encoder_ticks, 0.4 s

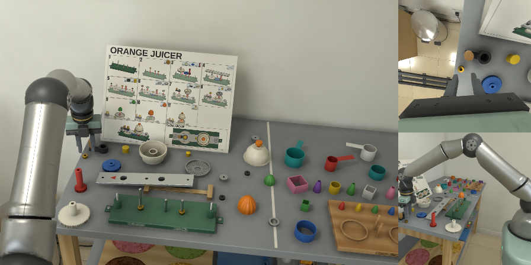R joints -6 50 2 74 -2 57 -7, 669 76 48, 0 0 -100, 26 -96 0, 30. Torso joints 532. Base. Camera -473 -351 990, 81 4 -59, 9 -99 5
1983,2612,2073,2892,2022,2691,1970,30,532,0,0,2048

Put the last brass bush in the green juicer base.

1976,2637,2076,2868,2025,2688,1977,30,532,0,0,2048
